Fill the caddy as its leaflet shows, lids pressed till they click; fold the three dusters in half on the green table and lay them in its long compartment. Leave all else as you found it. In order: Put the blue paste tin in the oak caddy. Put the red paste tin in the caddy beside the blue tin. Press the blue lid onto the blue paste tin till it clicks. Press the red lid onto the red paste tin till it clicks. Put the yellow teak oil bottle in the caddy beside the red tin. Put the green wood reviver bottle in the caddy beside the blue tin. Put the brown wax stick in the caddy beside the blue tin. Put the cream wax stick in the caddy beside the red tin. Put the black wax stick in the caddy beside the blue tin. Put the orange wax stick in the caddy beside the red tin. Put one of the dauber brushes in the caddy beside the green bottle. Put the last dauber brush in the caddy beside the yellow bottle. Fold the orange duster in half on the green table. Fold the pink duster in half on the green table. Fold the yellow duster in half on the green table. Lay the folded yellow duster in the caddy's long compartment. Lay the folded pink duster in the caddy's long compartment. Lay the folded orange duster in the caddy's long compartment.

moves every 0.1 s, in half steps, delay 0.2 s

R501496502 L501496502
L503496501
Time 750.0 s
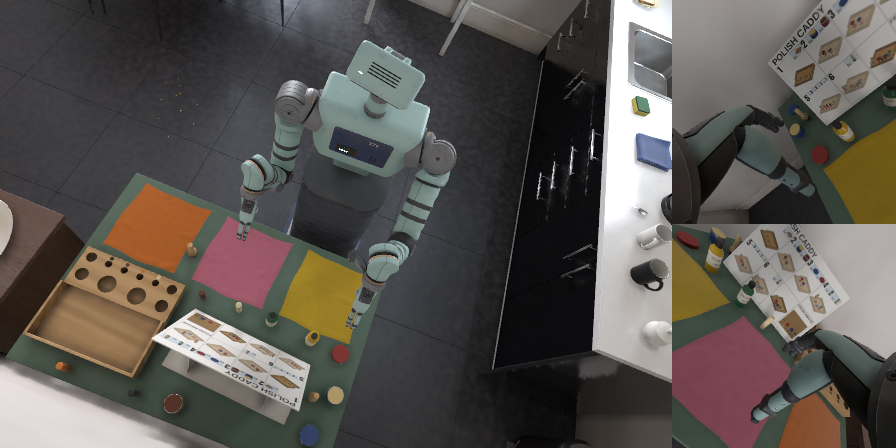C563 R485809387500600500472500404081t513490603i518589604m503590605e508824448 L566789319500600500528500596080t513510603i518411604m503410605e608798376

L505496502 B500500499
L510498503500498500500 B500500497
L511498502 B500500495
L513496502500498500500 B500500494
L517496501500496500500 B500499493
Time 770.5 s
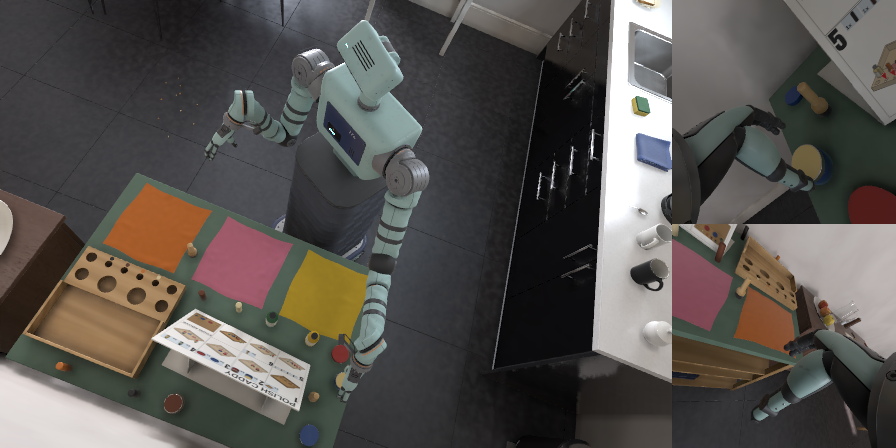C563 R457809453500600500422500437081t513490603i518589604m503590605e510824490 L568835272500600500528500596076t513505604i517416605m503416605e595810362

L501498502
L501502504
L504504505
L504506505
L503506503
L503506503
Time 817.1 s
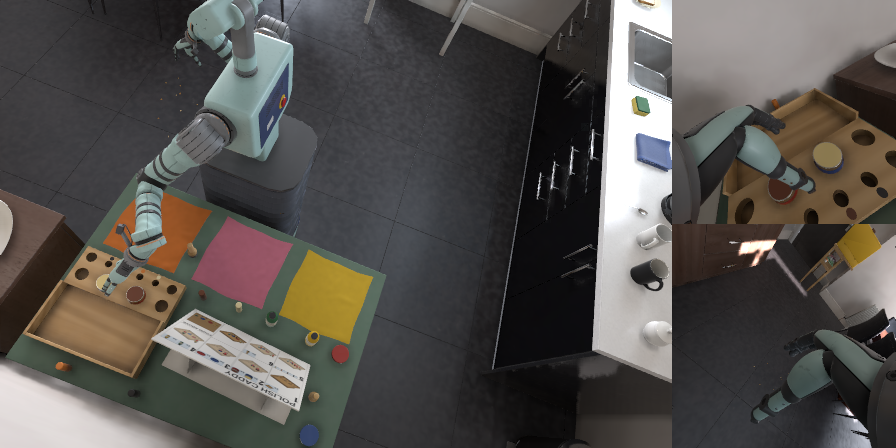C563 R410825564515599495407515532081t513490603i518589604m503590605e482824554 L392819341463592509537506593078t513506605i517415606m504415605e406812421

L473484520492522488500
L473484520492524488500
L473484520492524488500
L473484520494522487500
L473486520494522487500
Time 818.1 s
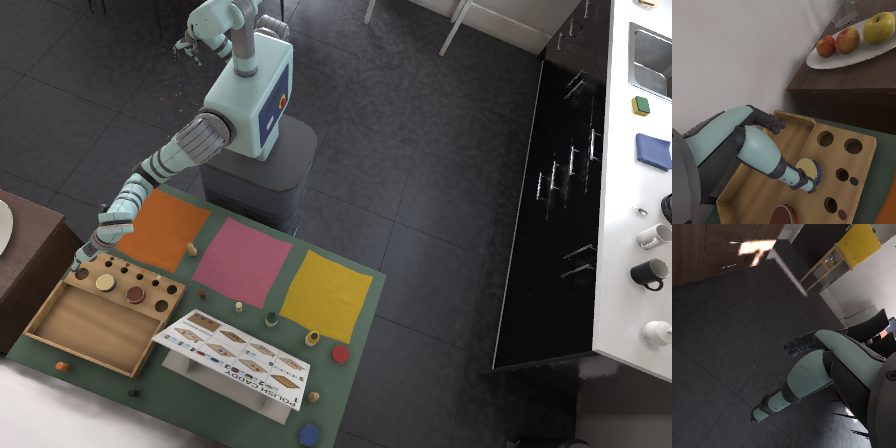C563 R410825564515599495407515532081t513490603i518589604m503590605e483824554 L376812352490599505575504566078t513506605i517415606m504415605e402809423

L482490515496516493500
L491492510497510497500
L498494505499504498500
hold
hold
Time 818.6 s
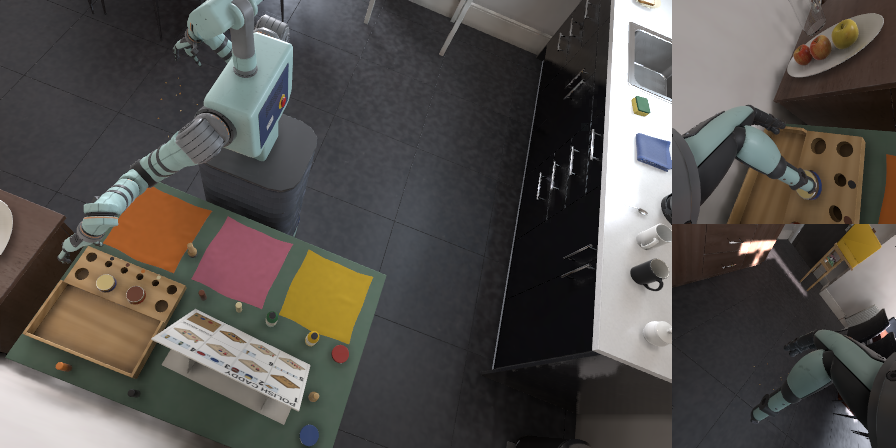C563 R410825564515599495407515532081t513490603i518589604m503590605e483824554 L371810356499600500585500553078t513506605i517415606m504415605e401808424

hold
hold
L502498499
hold
L502498499
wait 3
B496500500
B489500500
R506496498500500500500 B482500500
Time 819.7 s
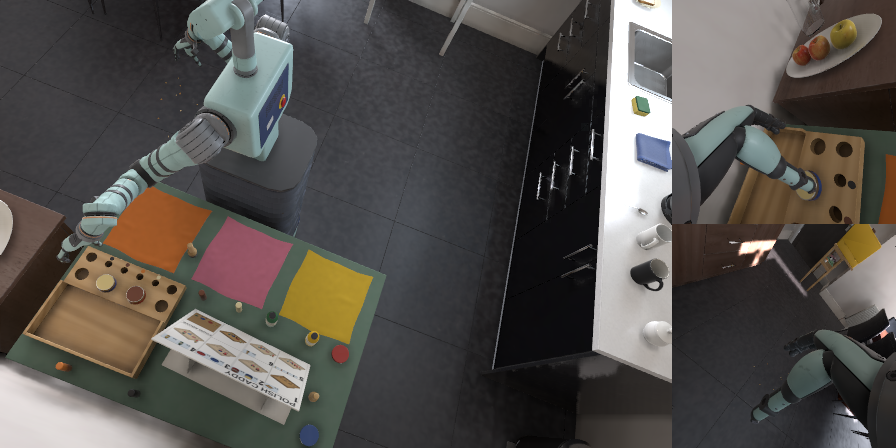C563 R410825564515599495407515532081t513490603i518589604m503590605e483824554 L370810356500600501585500553078t513506605i517415606m504415605e400808424

L509494497 B475500500
B467500499
B460500499
R504496501 B454500499
B449500500
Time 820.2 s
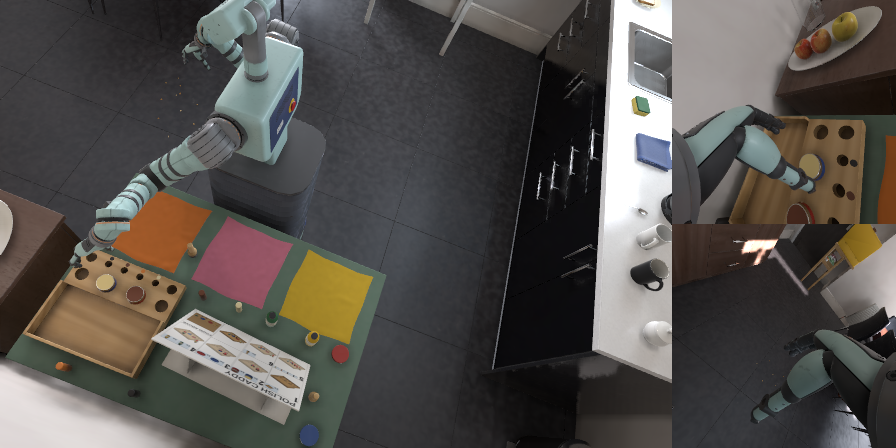C563 R421825560515599495407516532081t513490603i518589604m503590605e494824550 L381810352500600500585500553078t513506605i517415606m504415605e411808420

B444500500
B440500499
B436500499
B433500499
B431500499
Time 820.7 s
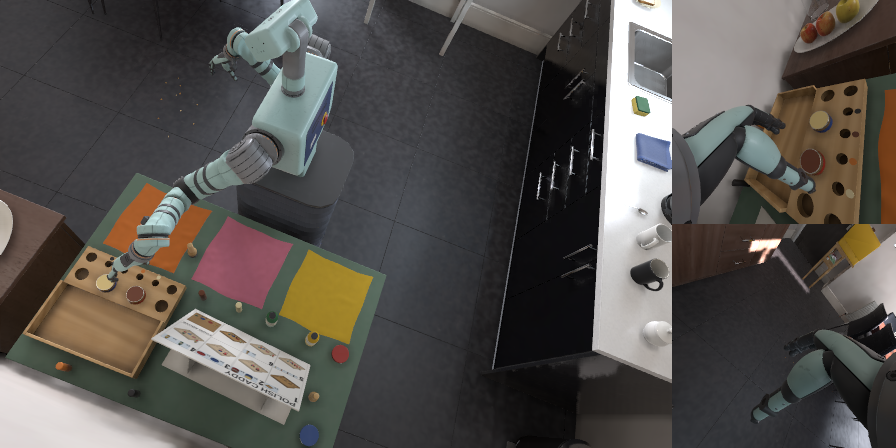C563 R446825552515599495407516532081t513490603i518589604m503590605e521824540 L405810344500600500585500553078t513506605i517415606m504415605e439808410

B430499499
B430499499
B431500499
B432500499
B434500499
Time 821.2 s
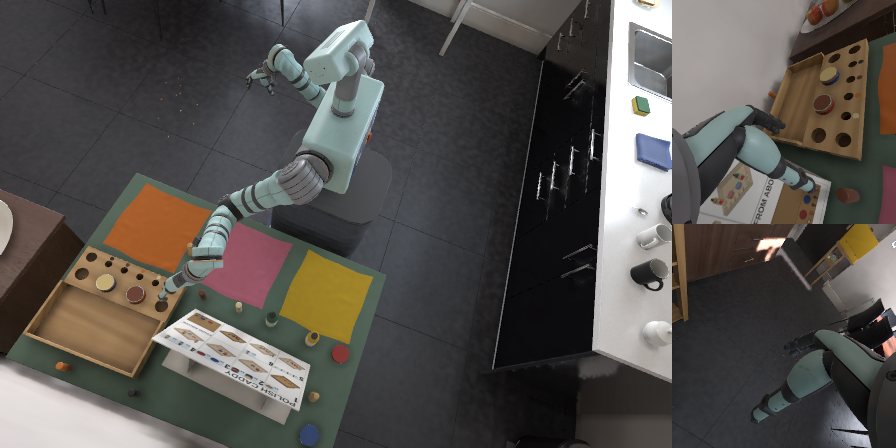C563 R486825539515599495407516533081t513490603i518589604m503590605e558824528 L445810331500600501585500552078t513506605i517415606m504415605e475808398

B438500499
B442500500
B447500500
B452500499
B457500499
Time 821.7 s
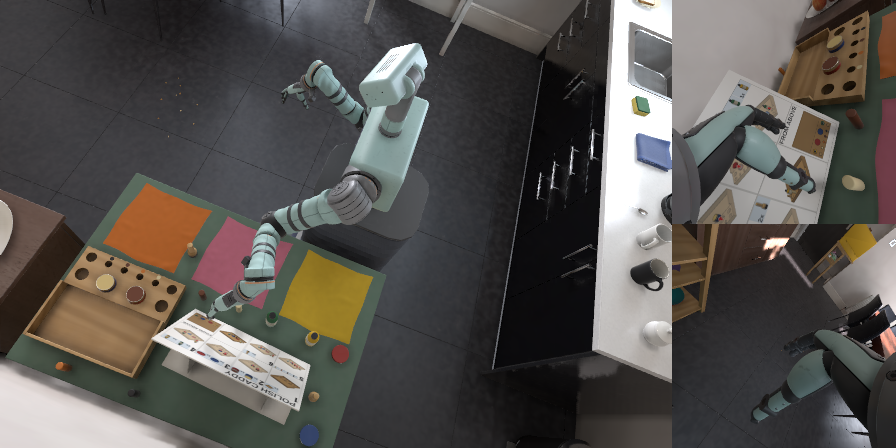C563 R517825528515599495407515533081t513490603i518589604m503590605e592824516 L475810320500600501585500552078t513506605i517415606m504415605e508808387

B464500500
B471500500
B478500499
B486500500
B493500500
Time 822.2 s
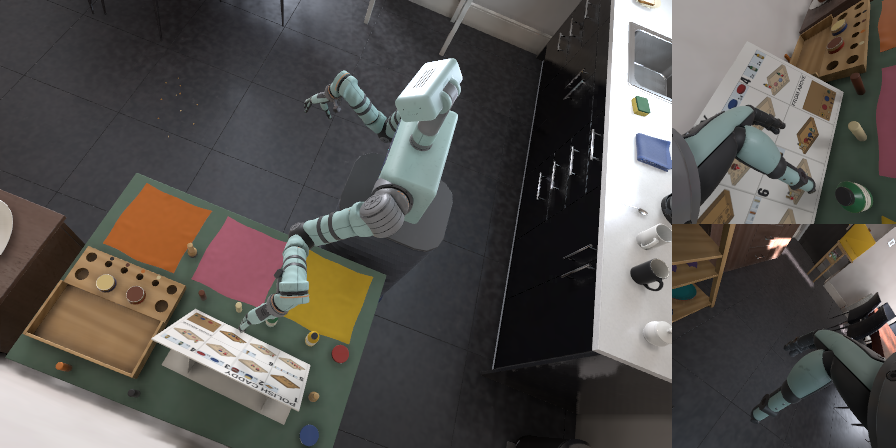C563 R542825520514599495407515533081t513490603i518589604m503590605e613824509 L499810312499600501586500552078t513506605i517415606m504415605e529808379

hold
hold
hold
hold
hold
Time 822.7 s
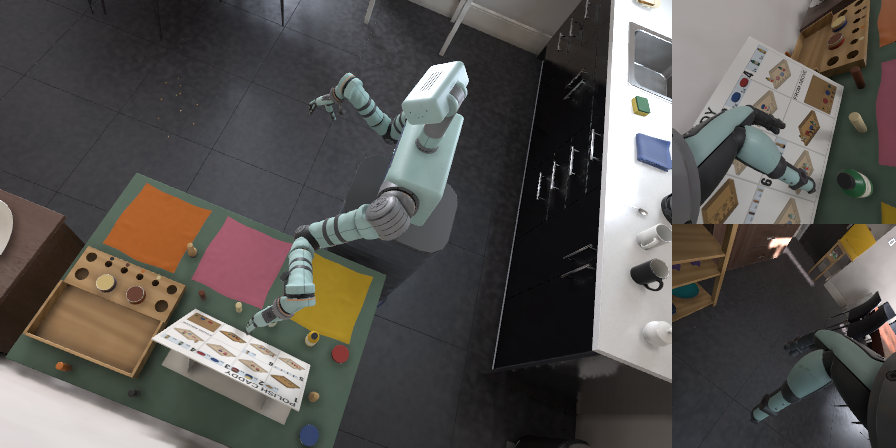C563 R545825519515599495407516533081t513490603i518589604m503590605e617824507 L502810311500600501586500552078t513506605i517415606m504415605e533808378

L515496495500498500500
L528496490500496500500
L549494481500492500500
L569492472500488500500
L578492467500486500500
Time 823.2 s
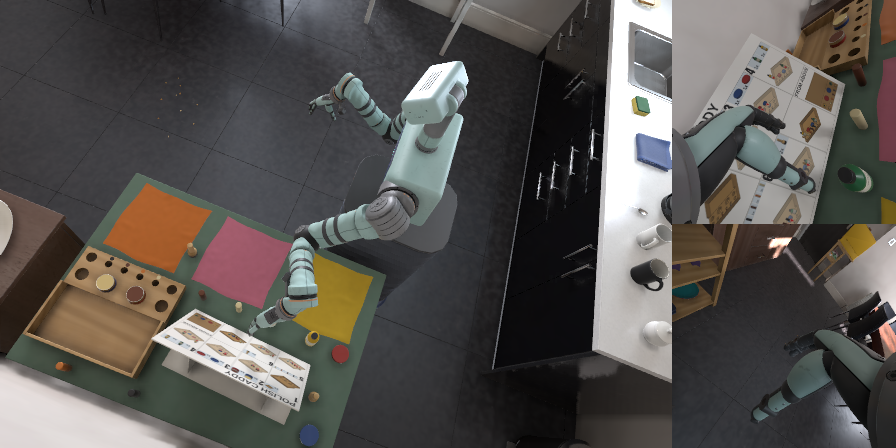C563 R545825518515599495407516533081t513490603i518589604m503590605e617824507 L505810310500600501585500553078t513506605i517415606m504415605e533808378

L579494467500486500500
L582494468499486498500
L582492468499486498500
L580492468499488498500
L578492467499488498500e495488449
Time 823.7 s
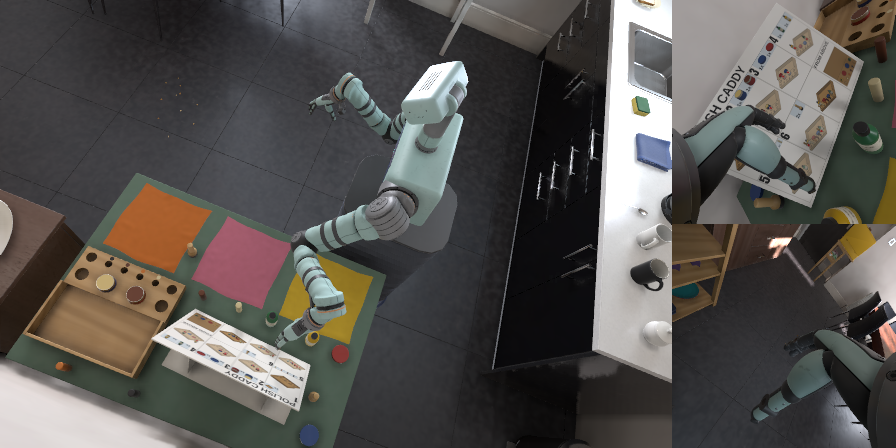C563 R545825518515599495407516533081t513490603i518589604m503590605e617824507 L525809301499600500578500563078t513506605i517415606m504415605e530806371

L576494463499486498500e503490442
L574496458501486497500e508490438
L567498450500490500500
L558502440
L544508430499502498500
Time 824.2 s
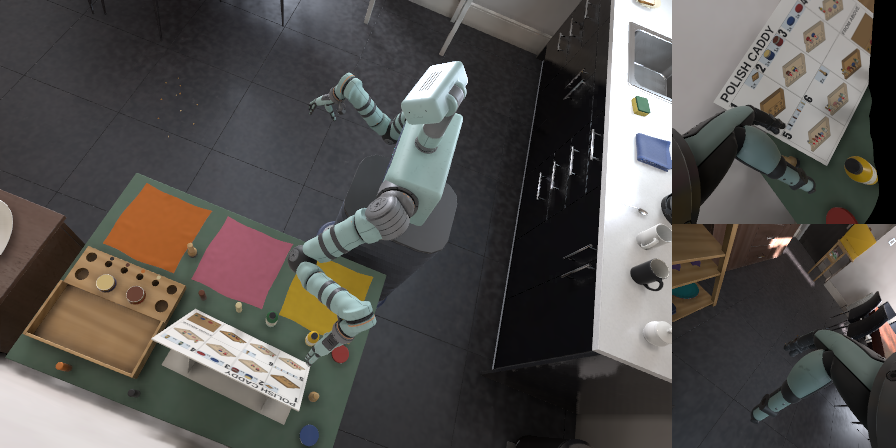C563 R545825519515599495407516533081t513490603i518589604m503590605e617824507 L546808291500600500569500572078t513506605i517415606m504415605e529801356

L531510424499508498500
L522514423499510498500
L518514422497510499500
L515516421498512501500
L511518420498512501500
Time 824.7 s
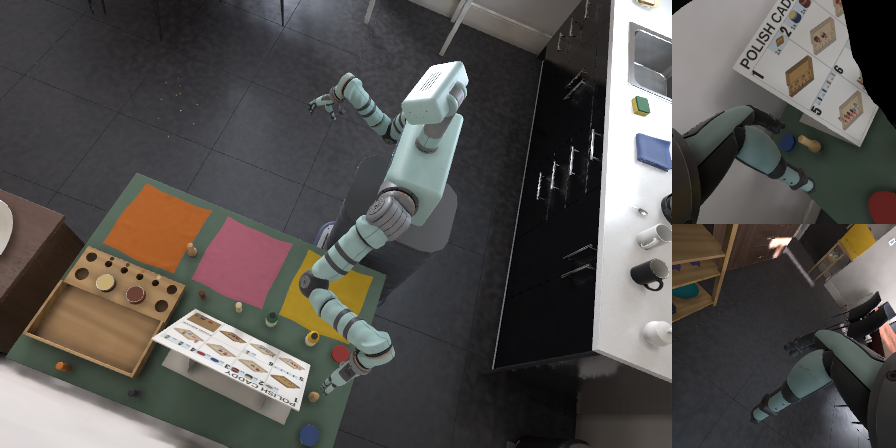C563 R545825518515599495407516533081t513490603i518589604m503590605e617824507 L557811272500600501572499570078t513506605i517415606m504415605e540801337

L501526423496510501500
L493534430496510501500
L483544438
L473552446498504501500
L466558457
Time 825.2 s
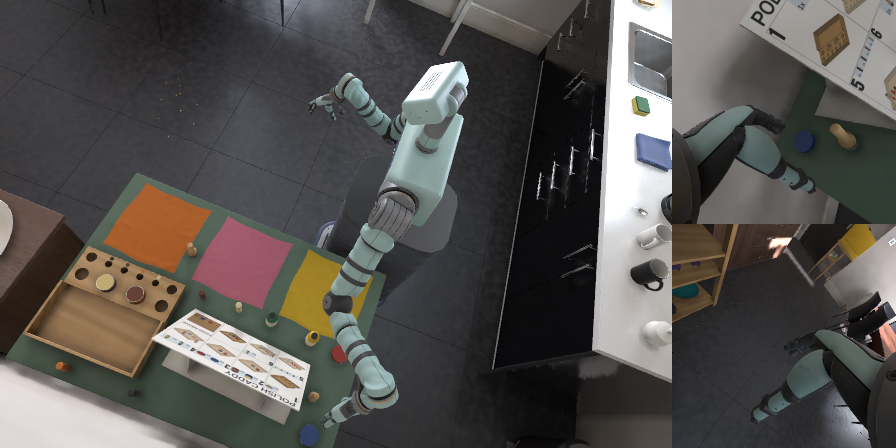C563 R545825518515599495407516533081t513490603i518589604m503590605e617824507 L558818252500600501578499562078t513506605i517416606m504415605e559803325

L462558464496502501500
L464554470
L468546475
L477532482498502501500
L486520490
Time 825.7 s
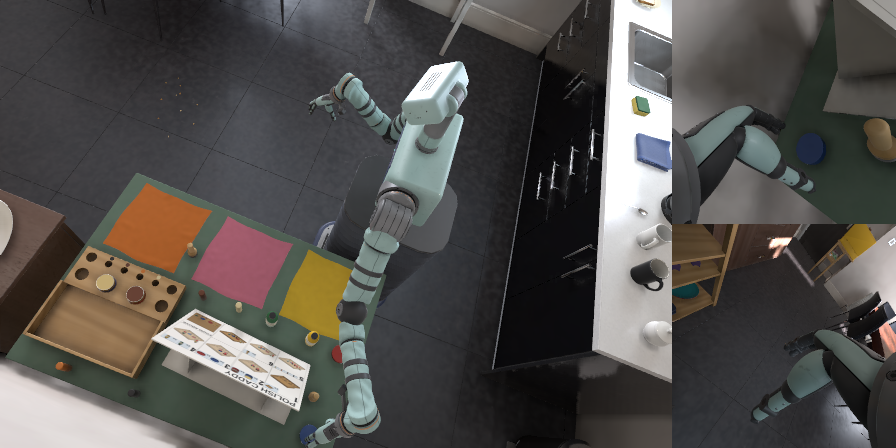C563 R545825518515599495407516533081t513490603i518589604m503590605e617824507 L549834238500600501581499559078t513506605i517416606m504415605e568802320

L495508498
hold
hold
hold
L500498500
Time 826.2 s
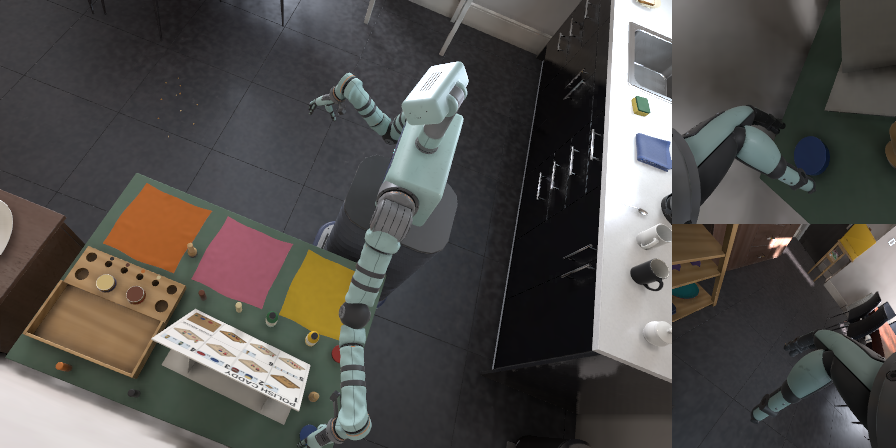C563 R545825518515599495407516533081t513490603i518589604m503590605e617824507 L546840235500600501581500558078t513506605i517416606m504415605e569801318

L500502500
L501504502
L499506503
L498506501
L500508500
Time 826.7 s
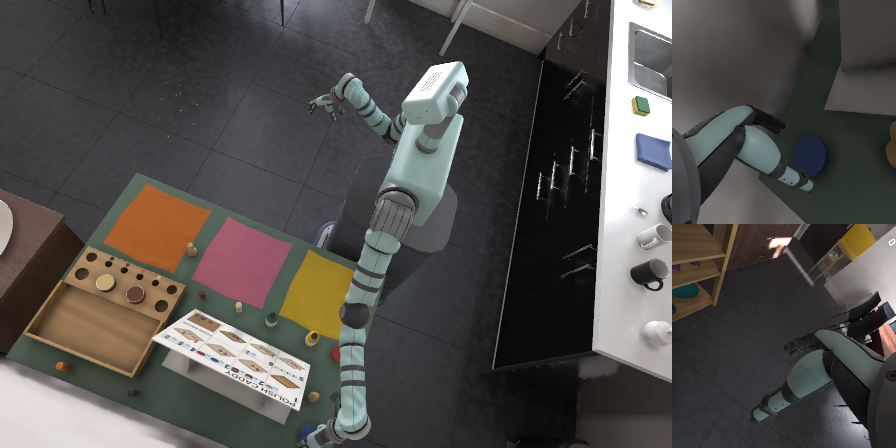C563 R545825518515599495407516533081t513490603i518589604m503590605e617824507 L545841235500600500581500558078t513506605i517416606m504415605e570801318

L501508502497500499500
L499508503
L499508503
L501508502
L500506500
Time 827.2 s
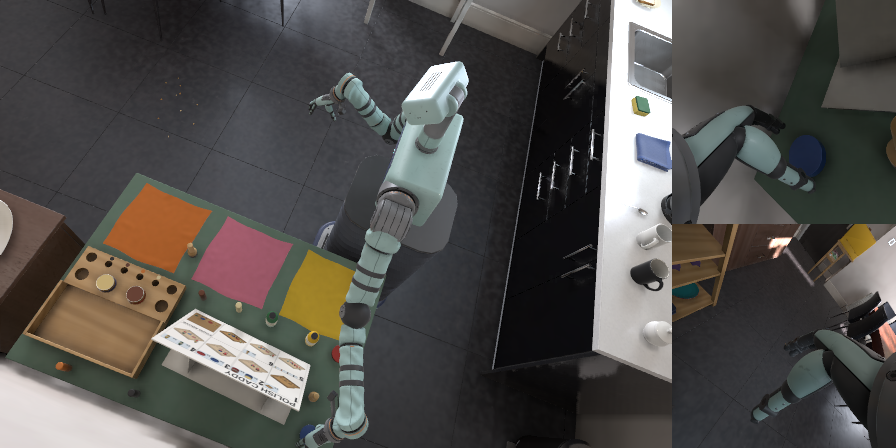C563 R545825518515599495407516533081t513490603i518589604m503590605e617824507 L545844234500600500581500558078t513506605i517416606m504415605e570801318

L500506500
L501508502
L501508502
L501506502
L501506502
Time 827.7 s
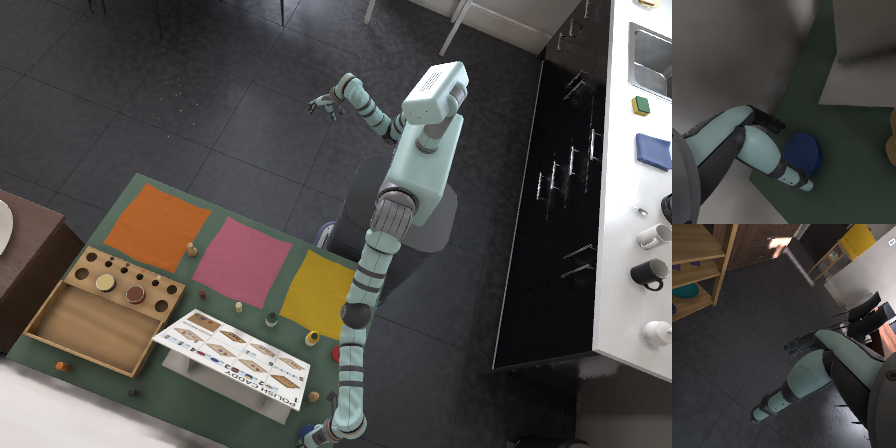C563 R545825518515599495407516533081t513490603i518589604m503590605e617824507 L544847234500600500581500558078t513506605i517416606m504415605e571801318

L501508502
L501508502
L503508501
L503508501
L501504502
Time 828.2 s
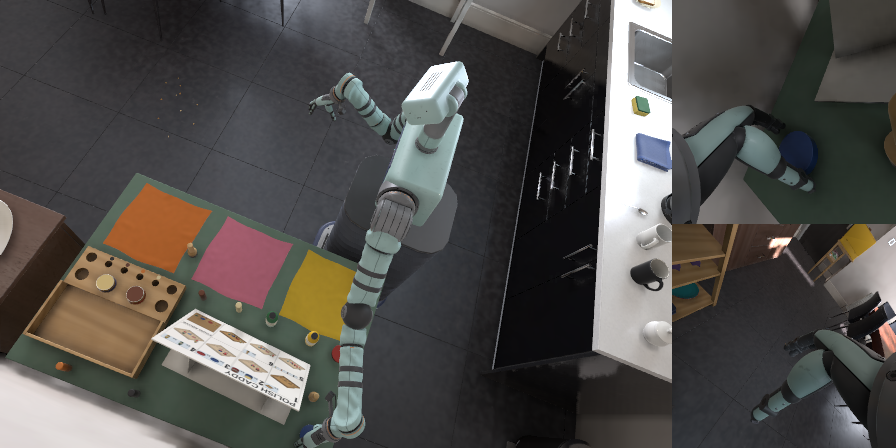C563 R545825518515599495407516533081t513490603i518589604m503590605e617824507 L544850234500600500581500558078t513506605i517416606m504415605e571801318

L501502502
hold
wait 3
Lt500498500i500499500m500503500
Lt500495500i500502500m500506501
Li500502500
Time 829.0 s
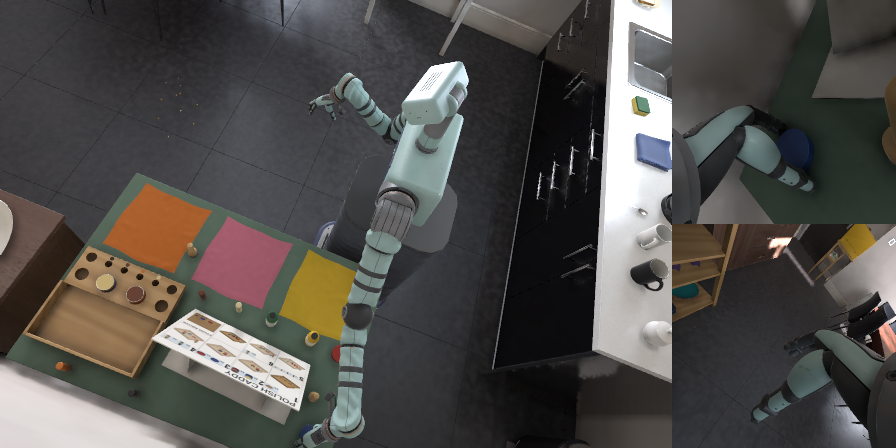C563 R545825518515599495407516533081t513490603i518589604m503590605e617824507 L544852234500600500581500559077t513506605i517415606m504415605e572801318

Lt500496499i500501499m500505500
Lt500496500m500504500
Lt500495500m500504500
Lt499495500i501492498m500505500
Lt500495500m500505500
Lt500496500m500505500
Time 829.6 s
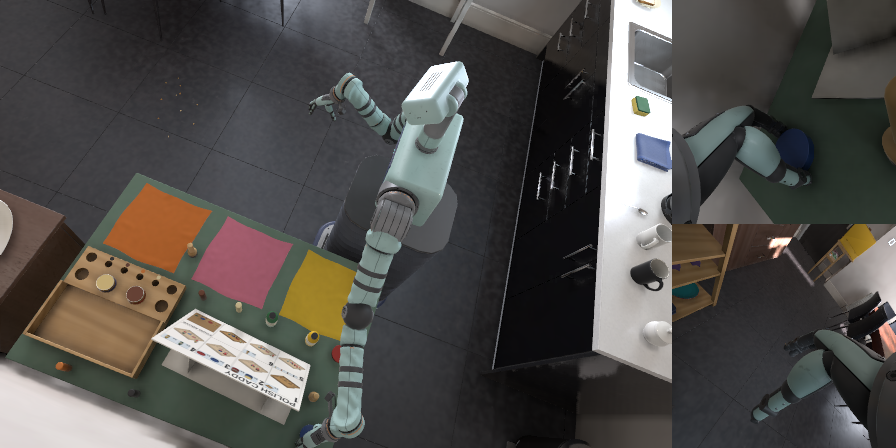C563 R545825518515599495407516533081t513490603i518589604m503590605e617824507 L544852234500600500581500558063t513498605i517421607m504423606e572801318

Lt500495500m500505500
Lt500497500i500501500m500501499
Lt500486499i499509502m500504499
Lt501476497i499516503m500508498
Lt501474495i499517502m500511498
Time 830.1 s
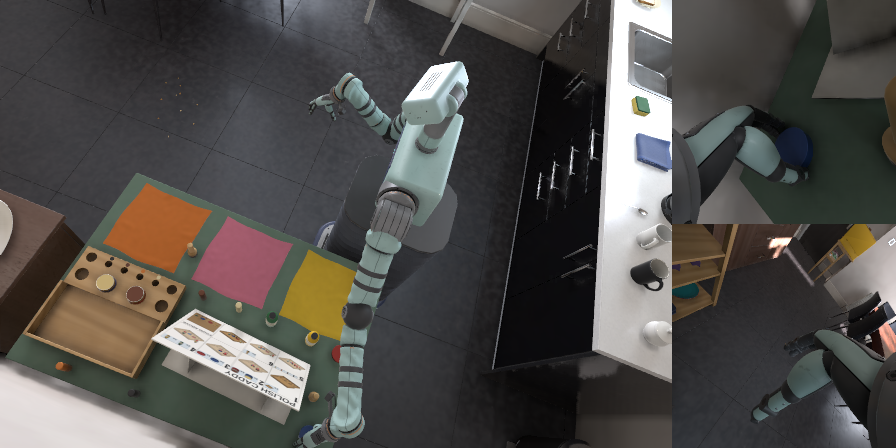C563 R545825518515599495407516533081t513490603i518589604m503590605e617824507 L544852234500600500581500558060t513494604i518413605m504428606e572801318

Lt501476495i500513501m500516497
Lt501476495i500513500m500518497
Lt500476495i500512500
hold
hold
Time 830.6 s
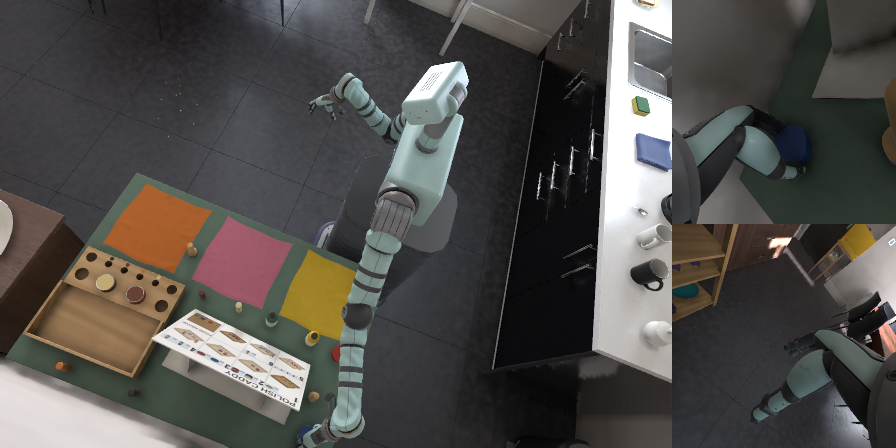C563 R545825518515599495407516533081t513490603i518589604m503590605e617824507 L544852234500600500581500558050t514488605i517425607m503427605e572801318

L501484502
L503470501
L503448501
L506430504e482498504
L513426514
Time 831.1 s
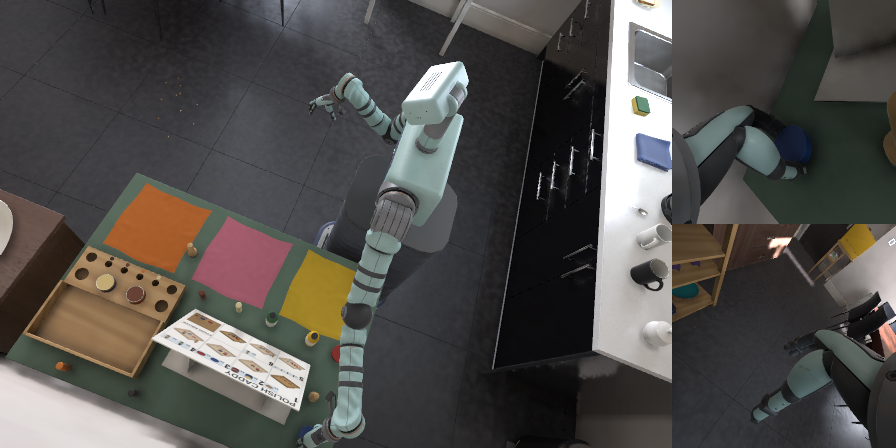C563 R545825518515599495407516533081t513490603i518589604m503590605e617824507 L544849234500600500581500558050t514489605i517425607m502427605e571801318

L525430525
L532436533502498499500t499475494i500510500m502516497
L538442538502496499500
L541446541
L540446543503498501500e472500512
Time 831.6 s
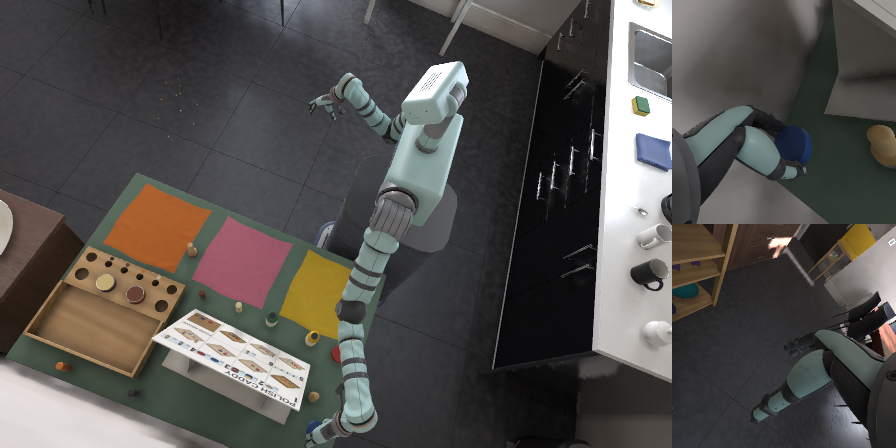C563 R545825518515599495407516533081t513490603i518589604m503590605e617824507 L549831239500600499581500559050t514489605i517425607m503427605e567803321

L534448550e462496513
L526452557502498499500e455494516
L514460565504496499500
L500466570504494499500
L488474572502494499500
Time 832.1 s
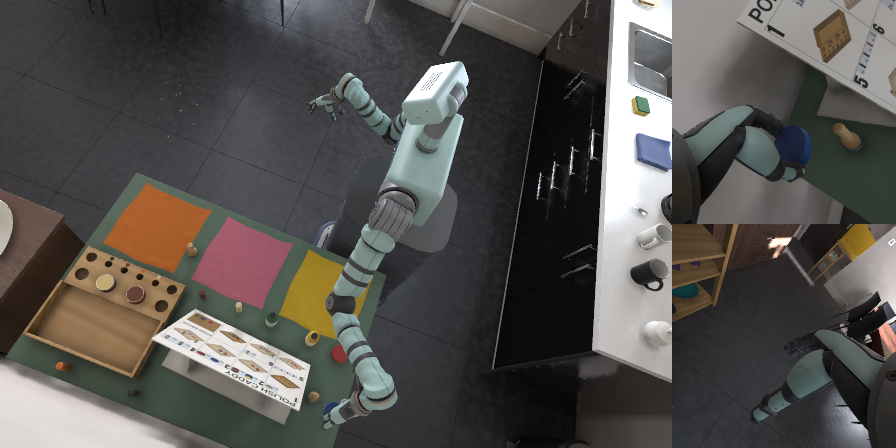C563 R545825518515599495407516533081t513490603i518589604m503590605e617824507 L558817252499600499579501561050t512489604i518426607m504427605e558804326

L478482573502496499500
L474486572502496499500
L471486571502496499500
L471486571503496501500
L471488571503496501500
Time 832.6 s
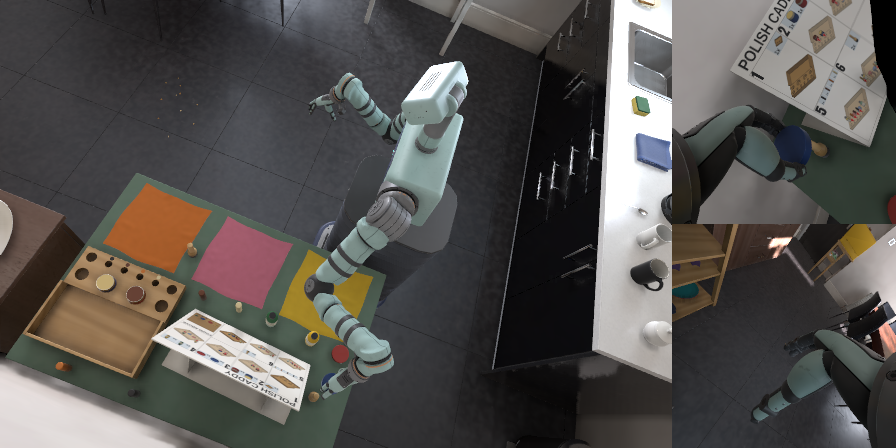C563 R545825518515599495407516533081t513490603i518589604m503590605e616824507 L555812272500600499576501565050t512489604i518426607m504427605e541803338

L466490569502496499500
L459490567502496499500
L454492562503500501500
L450496557503506501500e493510566
L445498550503508501500
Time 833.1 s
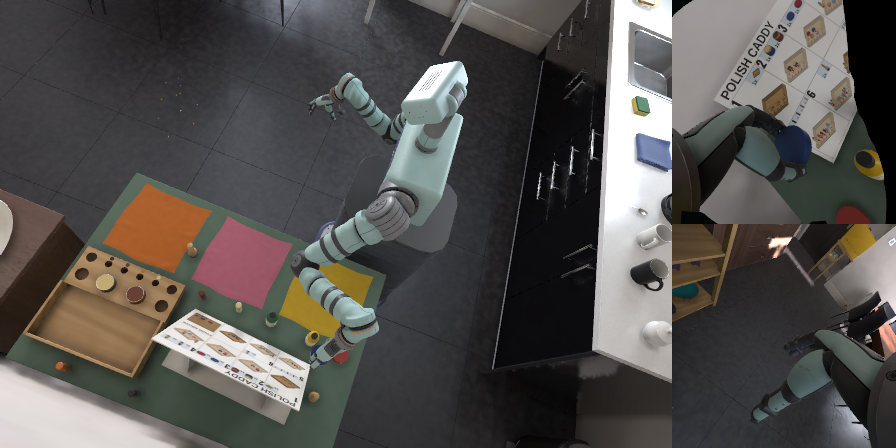C563 R545825518515599495407516533081t513490603i518589604m503590605e616824507 L545809291501600499573500569050t512489604i518426607m504427605e531803356

L442500547503510501500
L439502544501510502500t502474494i498509500
L436502543501510502500
L438502540501510502500
L440502540500510500500
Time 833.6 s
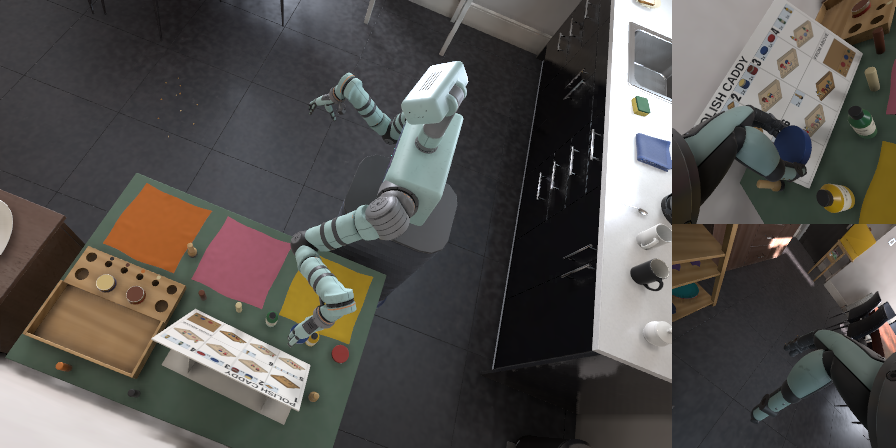C563 R545825518515599495407516533081t513490603i518589604m503590605e617824507 L529809305500600500577500563050t512489604i518425607m504427605e531807373

L445502536500508500500
L452500531501506502500
L467500522501506502500
L481500513
L494498506501502502500
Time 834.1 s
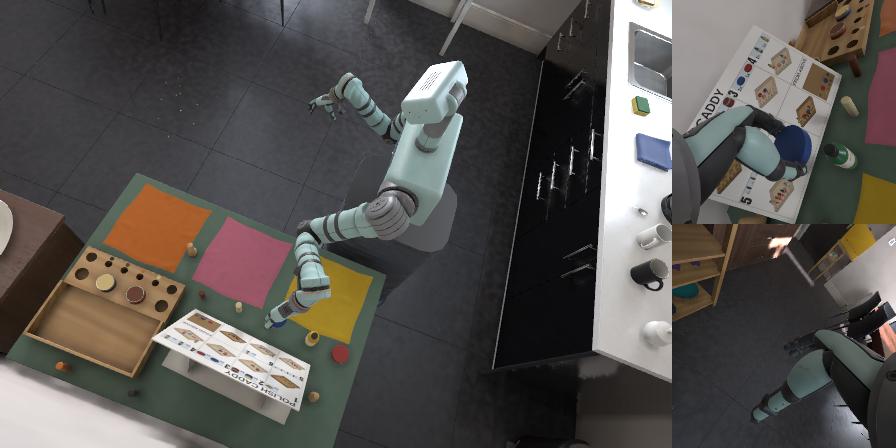C563 R545825519515599495407516533081t513490603i518589604m503590605e617824507 L514810314501600500582499558050t513489604i517425607m504427605e535809384

hold
L502496499
hold
hold
B505499502
B515498505
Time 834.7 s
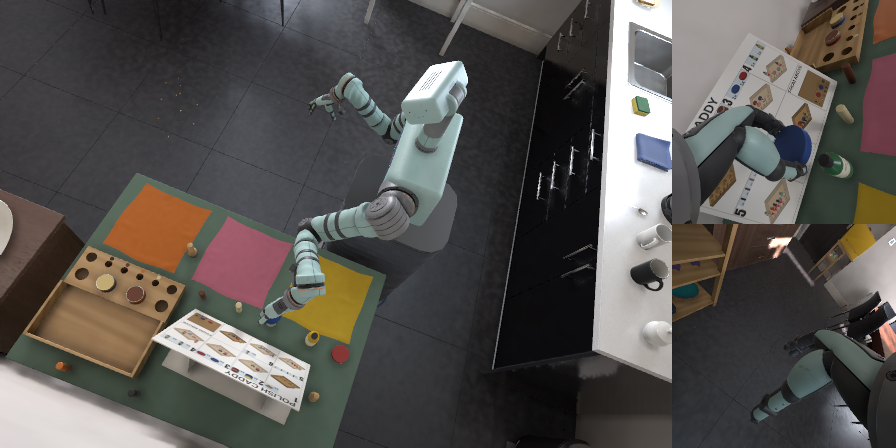C563 R545825519515599495407516533081t513490603i518589604m503590605e617824507 L509811317500600500583500556050t513489604i517425607m504427605e535809385

Lt500475494 B526496508
B536495510
B545494513
B553493515
B558492517
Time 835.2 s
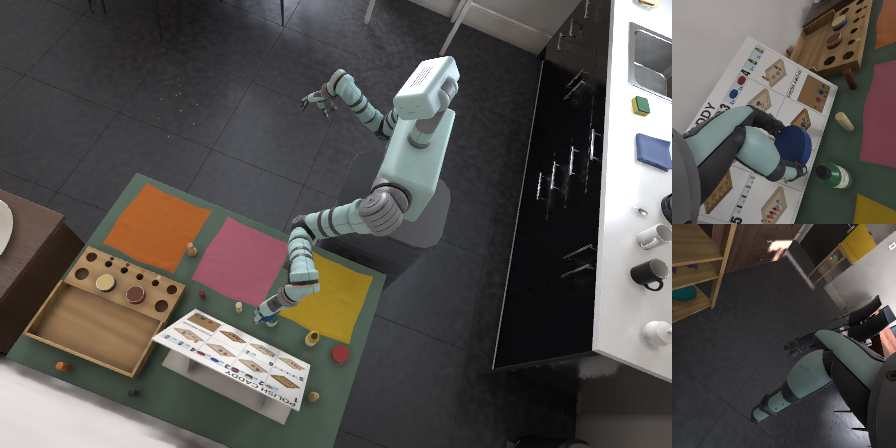C563 R534825522514599495406515531081t513490603i518589604m503590605e605824512 L503810319500600500582500557050t513489604i517425607m504427605e527809388

B562492519
B564492519
B564492519
B563492519
B559492517
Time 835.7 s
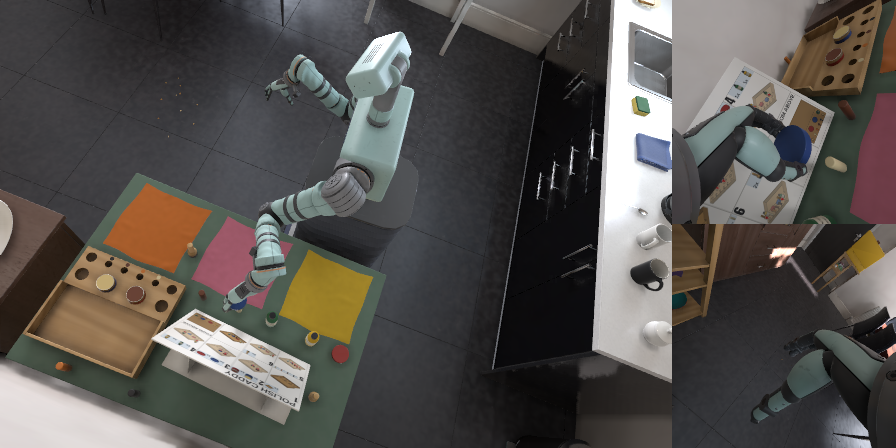C563 R498825531515599496404516525081t513490603i518589604m503590605e570824526 L481811327500600500578500563050t513489604i517425607m504427605e500809397

B553493516
B546494514
B538495511
Lt499475495i500510501m501516498 B528496508
B518497505
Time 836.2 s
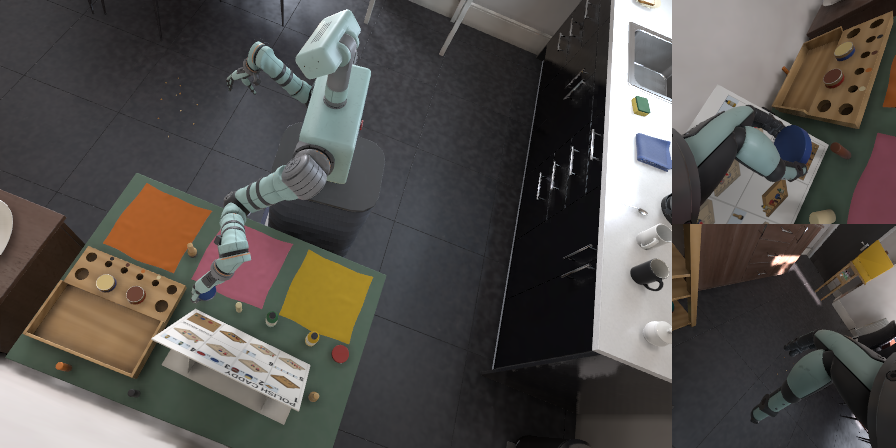C563 R462825537516599497403516519081t513490603i518589604m503590605e536824537 L459811333500600500574500568050t513489604i517425607m504427605e474809404

hold
hold
hold
hold
hold
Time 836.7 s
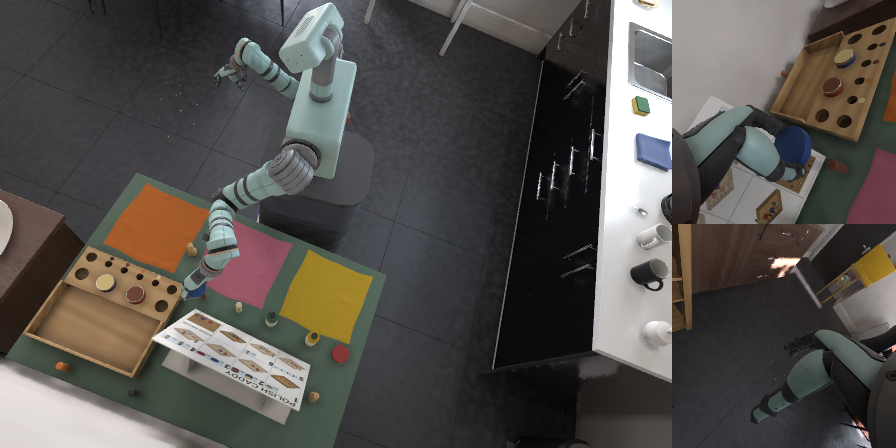C563 R454825539515599497403516517081t513490603i518589604m503590605e527824539 L453811334500600500572500569050t511489604i518425607m504427606e467809405

hold
hold
Lt502474494i499509500
hold
hold
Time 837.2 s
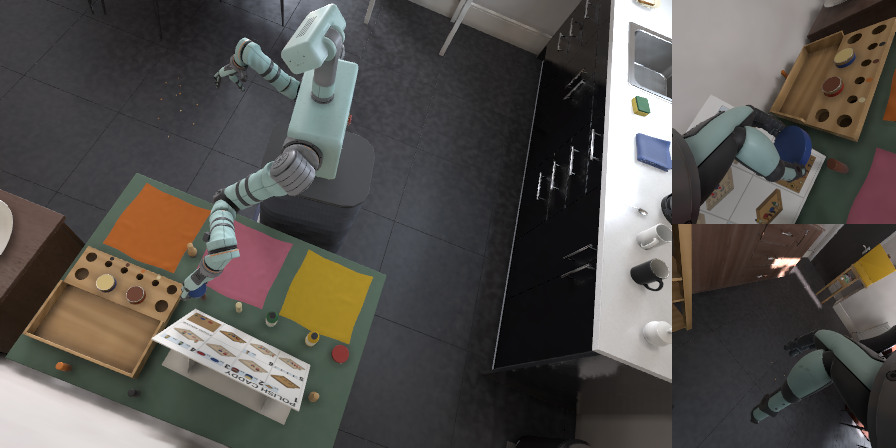C563 R453825539516599497403516517081t513490603i518589604m503590605e526824540 L453811334500600500572500569050t511489604i518426607m504427606e467809405

L490498501
L474502505500502500500
L452504508500504500500
L434506510498504501500
L425508511498504501500
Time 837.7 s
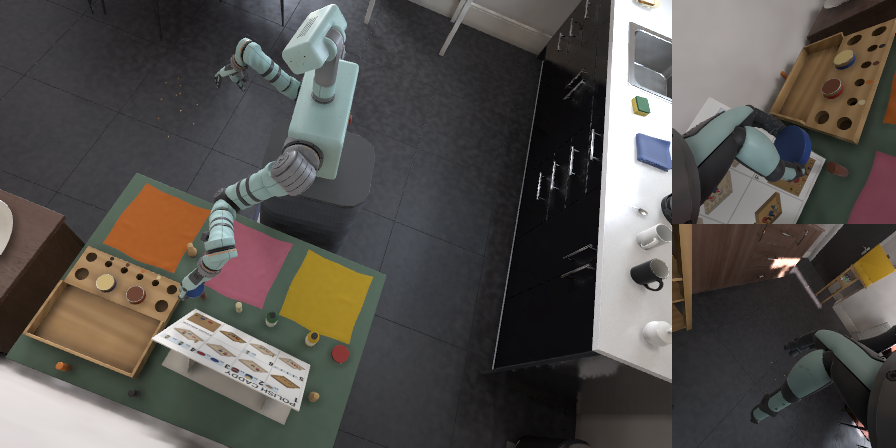C563 R454825539515599497403516517081t513490603i518589604m503590605e526824540 L450811334500600500573500568050t512489604i517425607m504427606e468809406

L424508511498504501500
L424508511498504501500
L424508511499506503500t503475494
L424506511499506503500
L424506511499504503500
